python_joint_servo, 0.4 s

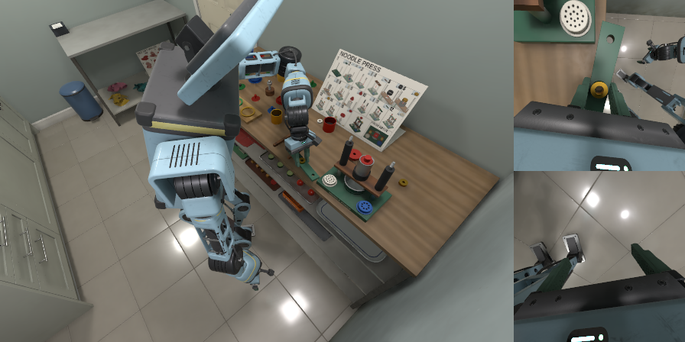R joints 19 23 -73 40 25 -20 52, 118 -300 393, 0 0 -100, -2 -100 0, 110. L joints 99 22 -96 118 -109 74 32, 367 -4 938, 10 -23 -97, -91 -41 0, 34. Torso joints 476. Base. Camera 210 -616 1716, -3 60 -80, 100 -5 -8
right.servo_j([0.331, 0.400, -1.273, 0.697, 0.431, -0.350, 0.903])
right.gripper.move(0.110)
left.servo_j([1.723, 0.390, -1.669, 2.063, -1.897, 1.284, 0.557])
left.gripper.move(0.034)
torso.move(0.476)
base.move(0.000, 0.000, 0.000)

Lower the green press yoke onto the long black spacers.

right.servo_j([0.331, 0.399, -1.273, 0.696, 0.430, -0.350, 0.903])
left.servo_j([1.777, 0.266, -1.600, 1.936, -1.808, 1.338, 0.569])
left.gripper.move(0.028)
